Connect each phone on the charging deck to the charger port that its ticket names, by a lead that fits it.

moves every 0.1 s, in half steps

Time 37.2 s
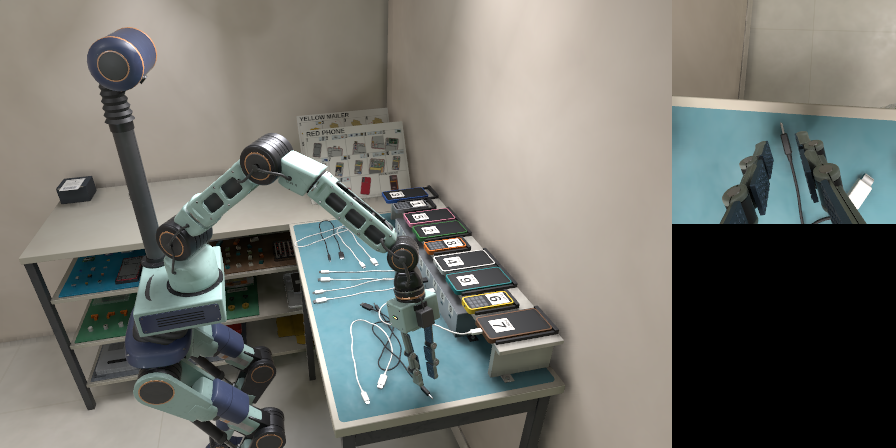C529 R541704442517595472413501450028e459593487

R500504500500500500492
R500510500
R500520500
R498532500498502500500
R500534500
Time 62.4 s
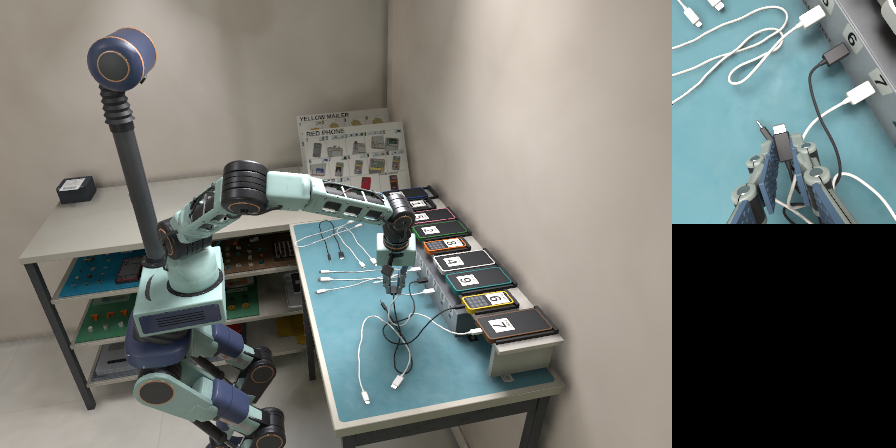C529 R532695510504595529599500486016e450599464

R536490489500570500500e487468524
R538490488500572498500e491468529
R538490488498570499500
R538492486500570500500
R540494486500570500500
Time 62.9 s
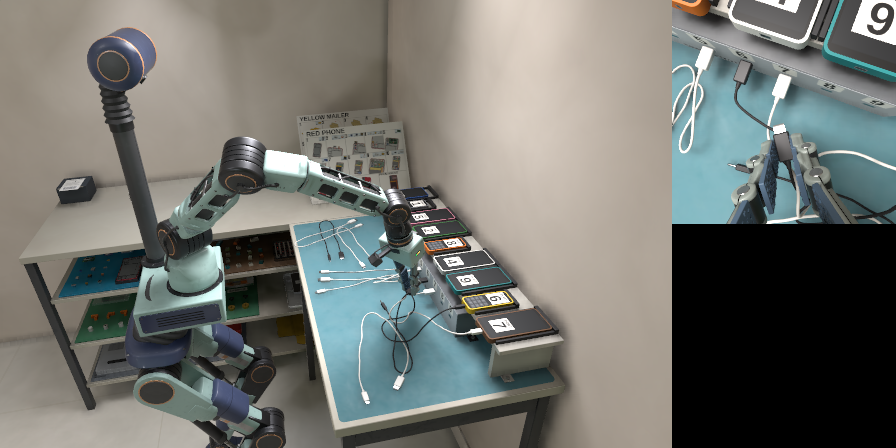C529 R542693507521595521569501427016e449591473

R544500485500568500500
R544508487500568500500
R535528491500560498500
R528540495498548499500
R520542499498528499500
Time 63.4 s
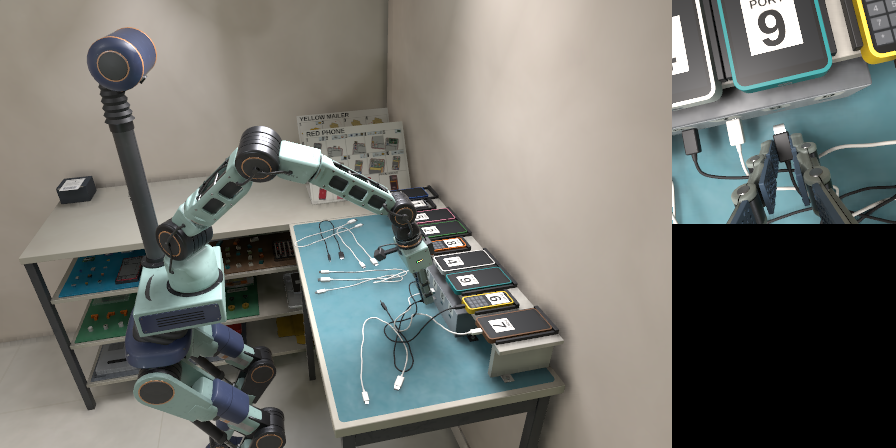C529 R552699504529596507521501402016e455590486

R515532502
R507518502
hold
hold
hold
R504500501502500501500
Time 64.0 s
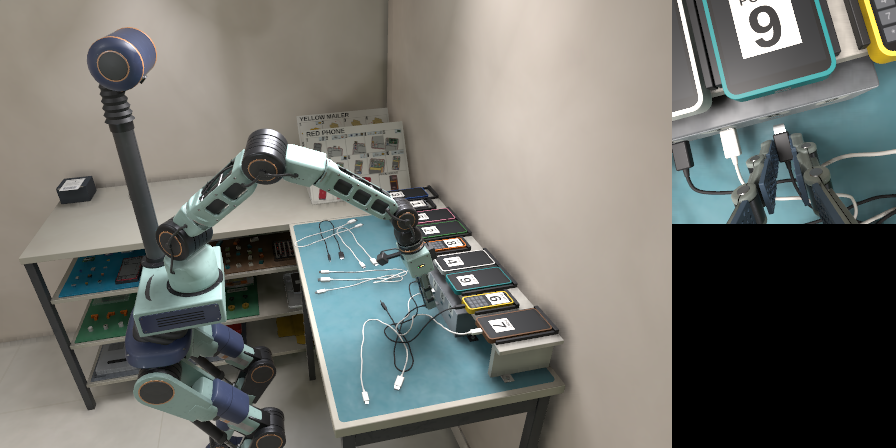C529 R553702505530595506520500402016e458592488

R511500501
R513502501
R513502503
R513500503
R513500503
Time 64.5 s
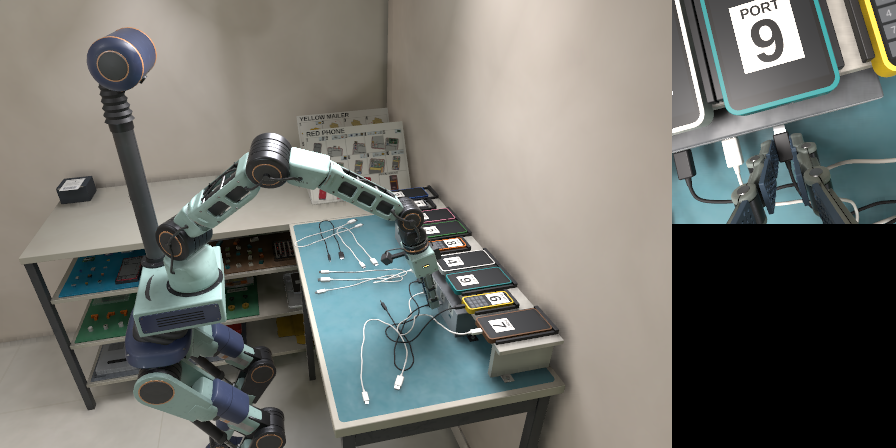C529 R556702505528596507520501402016e460594487

R517500502
R519500503
R524500504
R528500505
R528500505
